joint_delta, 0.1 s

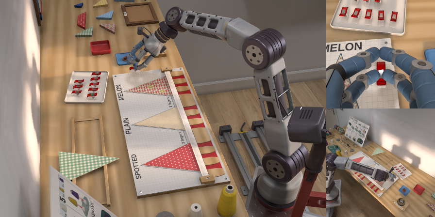R joints 26 18 86 44 56 17, 948 -152 83, 62 34 -71, 48 -88 0, 0, tips 18 -8 146, 18 5 146, -18 9 146, -18 -9 146. Torso joints 91. Base. Camera 364 1131 1074, 25 -71 -66, -94 -34 1

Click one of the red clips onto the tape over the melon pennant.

R544456560512527442500t500503499i500496498m500496498r500504498 B500500500
